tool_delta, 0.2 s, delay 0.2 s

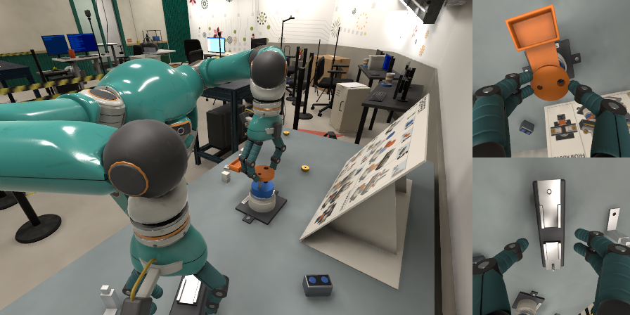R -84 341 187, 0 100 0, -99 0 12, 67, tips 0 -43 145, 12 42 147, -12 42 147. L 63 316 490, 0 100 0, 80 0 59, 49, tips 0 33 145, 12 -33 147, -12 -33 147. Base. Camera 433, -1 50 87, 100 2 0

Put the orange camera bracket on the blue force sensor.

R500500500500500500501t500500500i500500500m500500500 L500500506500500500485t500473491i500523494m500523494
